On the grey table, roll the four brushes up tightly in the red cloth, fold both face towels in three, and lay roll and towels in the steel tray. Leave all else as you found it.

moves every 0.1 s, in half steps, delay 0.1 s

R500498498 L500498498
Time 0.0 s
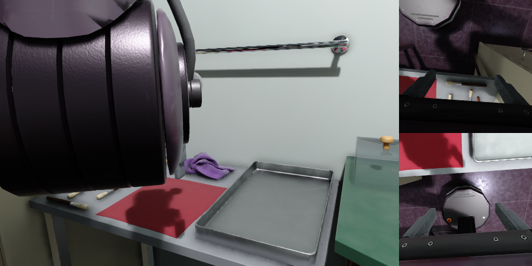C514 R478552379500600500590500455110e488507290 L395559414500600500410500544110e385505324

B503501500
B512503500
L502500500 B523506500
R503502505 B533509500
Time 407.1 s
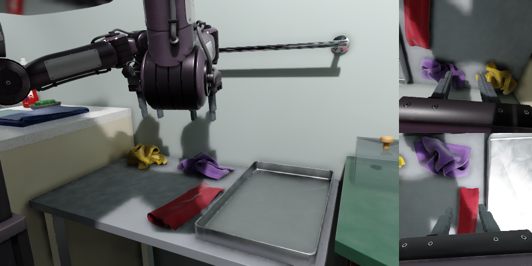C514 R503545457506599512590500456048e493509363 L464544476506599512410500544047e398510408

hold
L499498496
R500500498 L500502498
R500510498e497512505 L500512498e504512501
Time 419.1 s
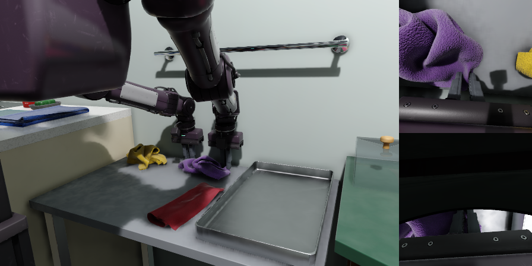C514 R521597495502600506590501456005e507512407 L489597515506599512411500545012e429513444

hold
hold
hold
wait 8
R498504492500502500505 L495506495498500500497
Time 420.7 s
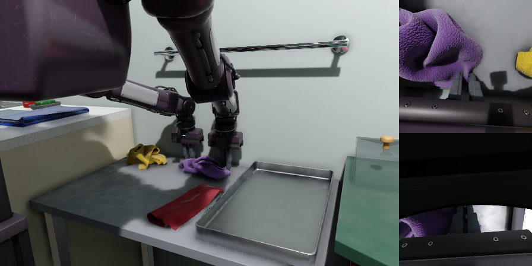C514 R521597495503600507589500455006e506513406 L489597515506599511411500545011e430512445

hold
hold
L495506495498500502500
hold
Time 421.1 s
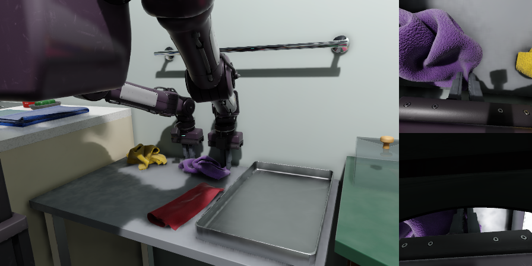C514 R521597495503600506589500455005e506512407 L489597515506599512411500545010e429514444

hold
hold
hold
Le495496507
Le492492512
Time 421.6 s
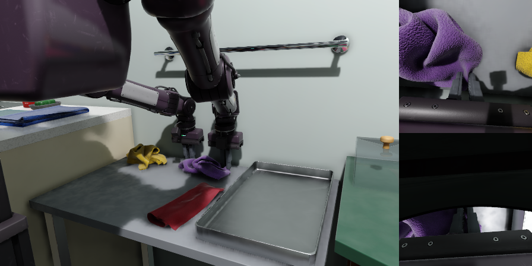C514 R521597495503600506589500455005e506512407 L489597515506599511411500545010e430512445

Le495484515
R499500494 L494500493e495488513
R499490494502500498500 L492490493e486506501
R498478492503500497500 L492478492500498498500e480522494
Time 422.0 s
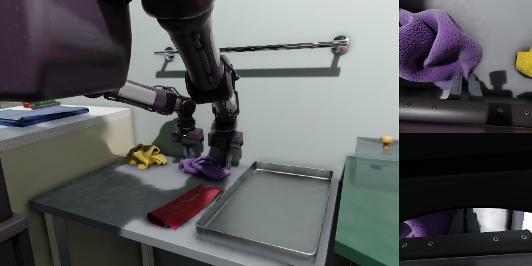C514 R521596495503600506589500455005e506513406 L489597515505599512411500545010e428511447

R498468490505500497505 L492468490502498498500e479522490
R497466488505500497500 L491464488504500499500
R495466489507500496500 L491464486505500497500
R493464487511500494500 L490464482507500496500
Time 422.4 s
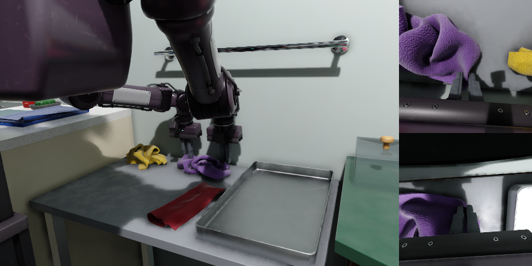C514 R521590493505599510589500455004e506520400 L488590514507599513410500544010e422518444

R492462483511500494500 L485462479507500496500
R489460480511500495500 L484460475507500496500
R491458477511500495500 L482460473509500496500
R488458474509498496500 L481458469507500496500
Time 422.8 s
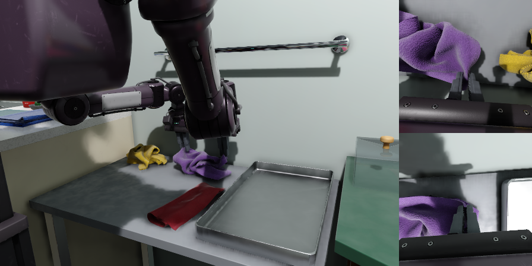C514 R519582490510598519589500455004e505528391 L485582509510598519410500544010e415527437

R485458470 L481456467
R485456468502500498500 L478456466502500500500
R482454465 L477454462
R481452461 L477454460
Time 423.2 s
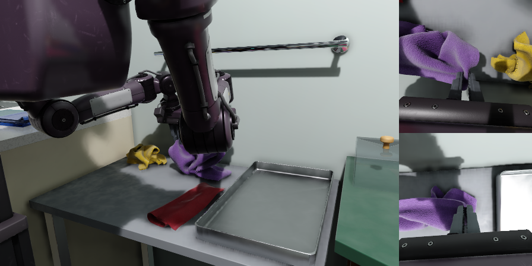C514 R516572484512597523590500456004e503533383 L480572502511597523410500544010e411533429

R482454463500500500500 L477454462502500500500
R483456467 L478456466
R483458469 L481458469
R486460472 L482460473
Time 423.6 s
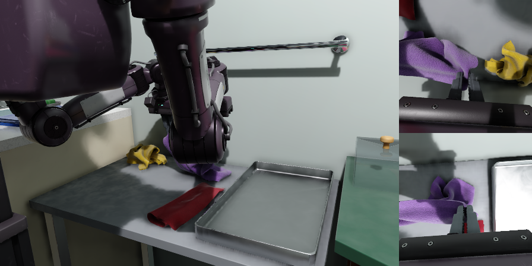C514 R513564477512597523590500456004e499536378 L476564495512596524410500544010e409537422

R488462474 L484460475
R489462476 L485462477
R489462476 L485464479
R490470482 L488472484
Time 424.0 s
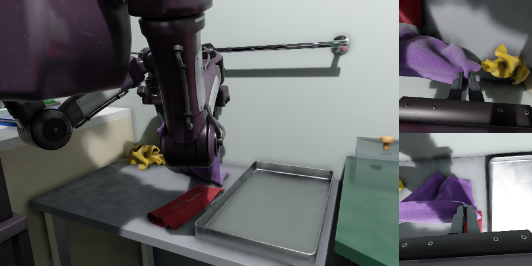C514 R510555471512597523590500456004e496537377 L472555490512596523410500544010e411538417

R496484491 L494484491
R499496496
hold
hold
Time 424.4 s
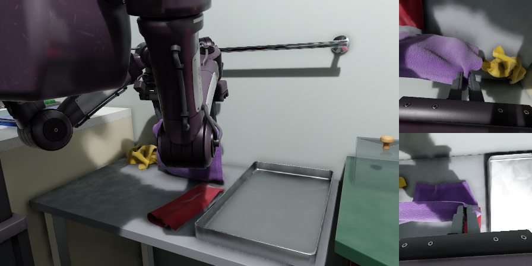C514 R509551469511597523590500456004e494537376 L471551488512597523410500544010e412538415

hold
L500498498
R498498498 L502498500
R498498500
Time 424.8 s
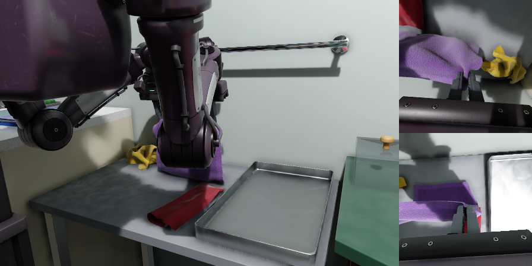C514 R509551469511597523590500456004e494537376 L471551488512597523410500544010e412538415

L500500500
R500498498
hold
hold
R500496498
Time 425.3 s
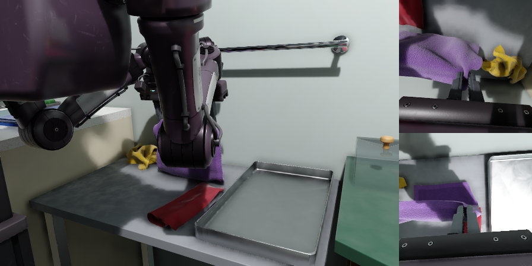C514 R509551469512597523590500456004e495537377 L471552488512597523410500544010e412538415

R500490498e499492504 L500490498e503490503
R500478498e499478504 L500476498e503478503
R500464498e501464504 L500462498e503464503
R498452498e501456506 L499452496e505456503
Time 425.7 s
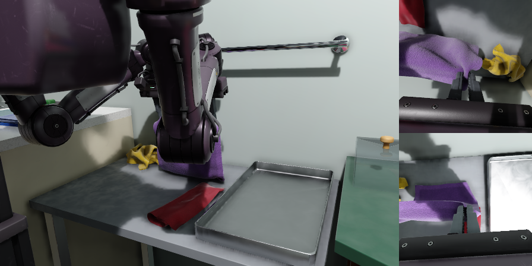C514 R509548469511597523590500456004e494535377 L471548488512597523410500544010e412536415

R498446498e499454506 L497446497e507454505
R500452498e501456504 L498452498e503456505
R500456498e501458504 L500456498e501456506
R500458498e500458502 L500458498e501458504
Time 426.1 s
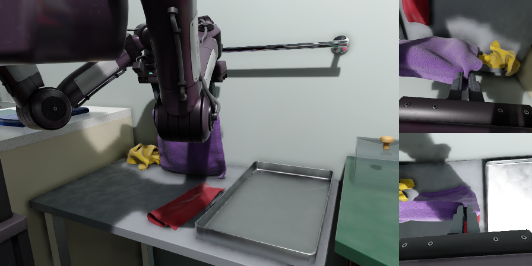C514 R509537469511597523590500456004e494526377 L471537488512597523410500544010e413526415

R500458498e502458502 L500458498e501458504
R499458496e502458502 L500458498e503458503
R499460496e502458502 L500460498e501458504
R500460498e500458502 L500458498e501458504
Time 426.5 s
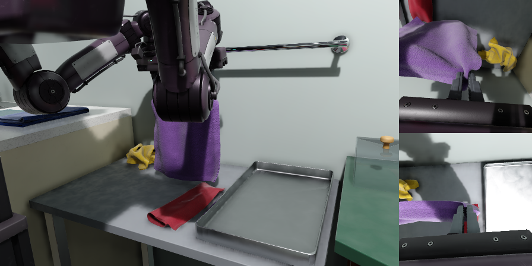C514 R509529469512597523590500456004e494517377 L471529488512597523410500544010e413517416

R500458498e501458504 L500458498e501458504
R498460498e502458502 L500462498e501458504
R498470498e503460497 L500472498e495460503
R500486498e503476497 L497486497e495476503
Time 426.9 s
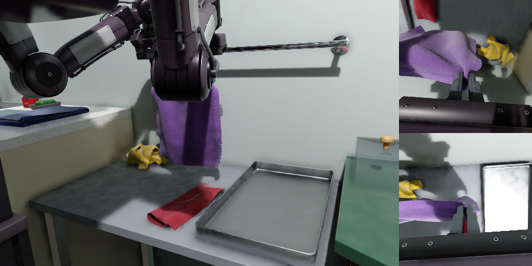C514 R509519469511597523590500456004e494508377 L472520488512597523410500544010e413508416

Re502492502
hold
L500496500
hold
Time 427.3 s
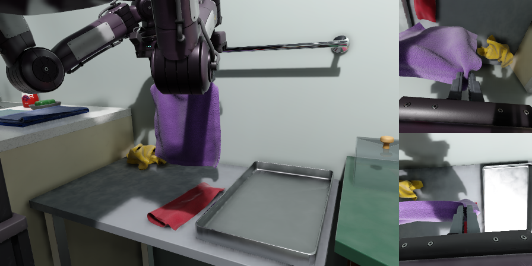C514 R509519469511597523590500456004e494505377 L471519488512597523410500544010e412505415

hold
hold
hold
hold
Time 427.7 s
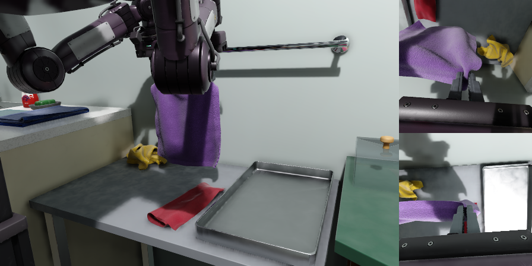C514 R509519469512597523590500456004e494505377 L471519488512597523410500544010e412505415

hold
hold
hold
hold
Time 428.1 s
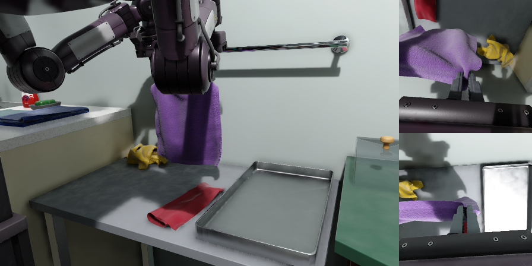C514 R509519469511597523590500456004e494505377 L471519488512597523410500544010e412505415

hold
hold
hold
hold
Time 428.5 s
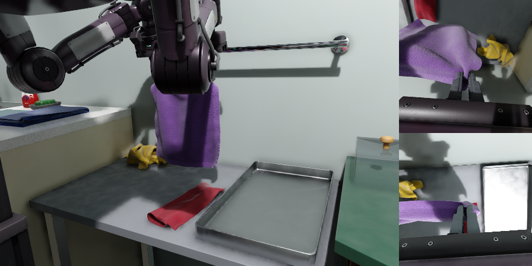C514 R509519469512597523590500456004e494505377 L471519488512597523410500544010e412505415

hold
hold
hold
hold
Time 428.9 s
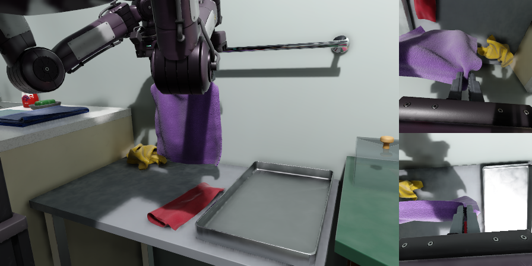C514 R509519469512597523590500456004e494505377 L471519488512597523410500544010e412505415

hold
hold
hold
hold
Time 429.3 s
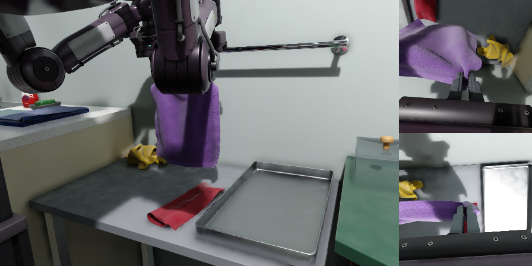C514 R509519469512597523590500456004e494505377 L471519488512597523410500544010e412505415

hold
hold
hold
hold
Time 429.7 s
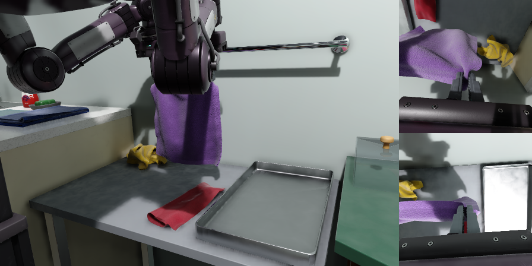C514 R509519469512597523590500456004e494505377 L471519488512597523410500544010e412505415

hold
hold
hold
hold
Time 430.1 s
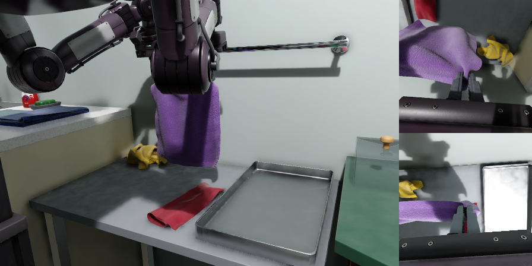C514 R509519469512597523590500456004e494505377 L471519488512597523410500544010e412505415

hold
hold
hold
hold
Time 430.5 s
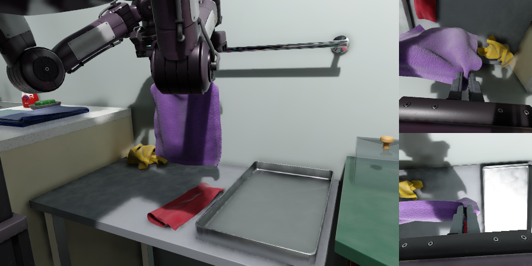C514 R509519469512597523590500456004e494505377 L471519488512597523410500544010e412505415

hold
hold
hold
hold
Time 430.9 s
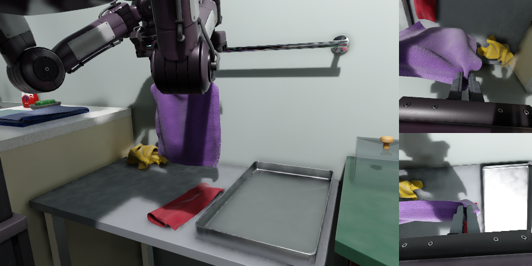C514 R509519469512597523590500456004e494505377 L471519488512597523410500544010e412505415

hold
hold
hold
hold
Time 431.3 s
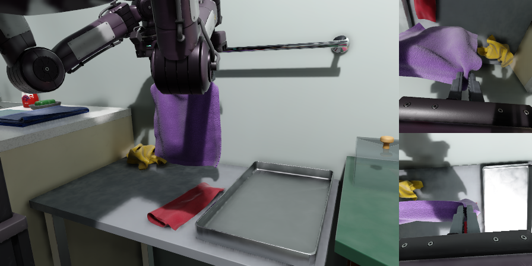C514 R509519469512597523590500456004e494505377 L471519488512597523410500544010e412505415

hold
hold
hold
hold
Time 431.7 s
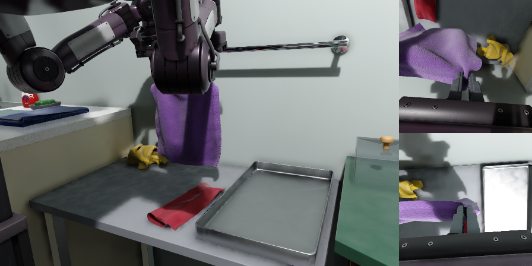C514 R509519469512597523590500456004e494505377 L471519488512597523410500544010e412505415

hold
hold
hold
hold
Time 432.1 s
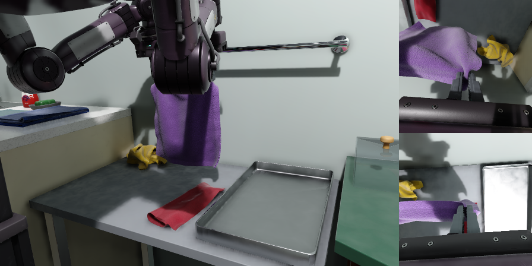C514 R509519469512597523590500456004e494505377 L471519488512597523410500544010e412505415

hold
hold
hold
hold
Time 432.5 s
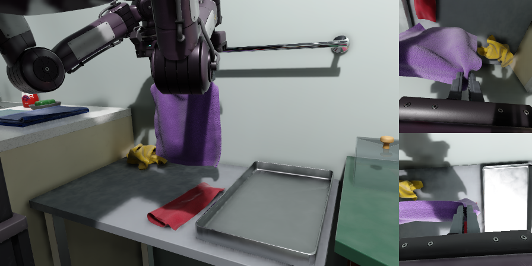C514 R509519469512597523590500456004e494505377 L471519488512597523410500544010e412505415

hold
hold
hold
hold
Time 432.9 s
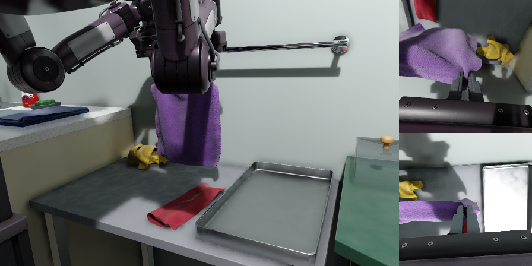C514 R509519469512597523590500456004e494505377 L471519488512597523410500544010e412505415

hold
hold
hold
hold
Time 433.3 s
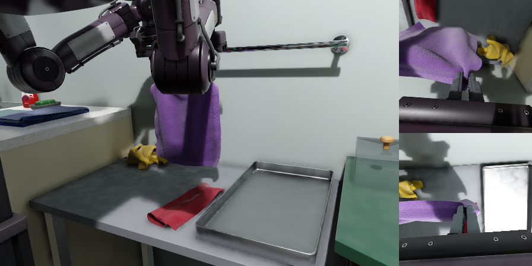C514 R509519469512597523590500456004e494505377 L471519488512597523410500544010e412505415

hold
R471498498509500496500 L469498497507500496500
R441500501517500492500 L438498495515500493500
R430500497518500490500 L423500492516500490500
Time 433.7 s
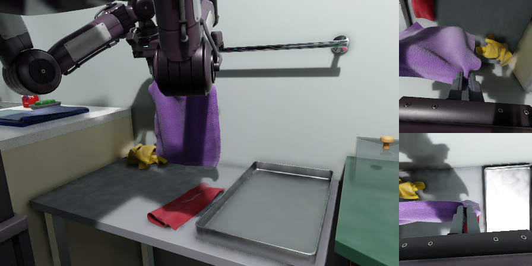C514 R505519470513595527590500456004e495505375 L467519488513595527410500544010e410506414

R432500497518500490500 L427500493517500492500
R436504498517500492500 L434502496519500492500
R441506501517500494500 L438504497519500492500
R444506498519500492500 L441504494517500492500
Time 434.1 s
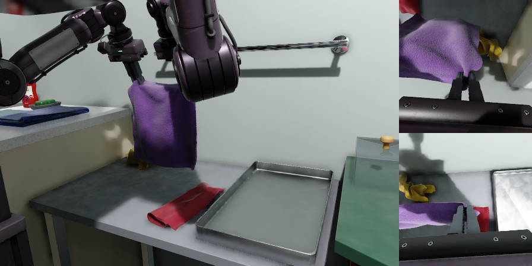C514 R492519469520590538589499455004e504506370 L453519487519591538410500544010e397510403

R446506495517500492500 L443504492515500493500
R445510494509500496500 L443508494511500495500
R444512496 L444512496
R446518497 L446520497500500500500
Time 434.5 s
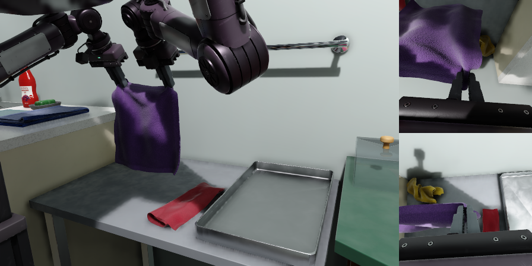C514 R478521469525584548589499455004e514503373 L439521486524585548410500544010e387510391

R450524497 L452524494
R459528489 L459528489
R467528481 L468528483
R476530473498500502500 L476530473498500502500
